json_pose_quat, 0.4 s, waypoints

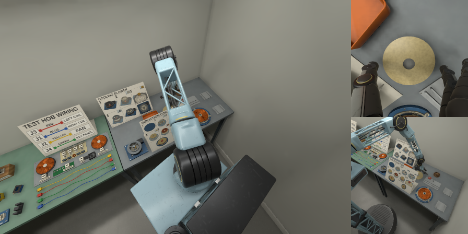R 673 -382 47, 5 4 -100, 53 -85 0, 152, tips 0 -92 176, 30 124 157, 0 91 178, -30 123 158. Base. Camera -6 155 1133, 43 -38 -82, -67 -75 0
{"arm": {"position": [0.673, -0.382, 0.047], "rotation": [0.011, -0.960, -0.278, -0.029], "gripper": 0.152, "thumb": [0.000, -0.092, 0.176], "index": [0.030, 0.124, 0.157], "middle": [0.000, 0.091, 0.178], "ring": [-0.030, 0.123, 0.158]}, "base": [0.000, 0.000, 0.000]}

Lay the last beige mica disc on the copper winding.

{"arm": {"position": [0.672, -0.381, 0.023], "rotation": [0.010, -0.962, -0.272, -0.028], "middle": [0.000, 0.089, 0.178], "ring": [-0.030, 0.126, 0.156]}, "base": [0.000, 0.000, -0.001]}
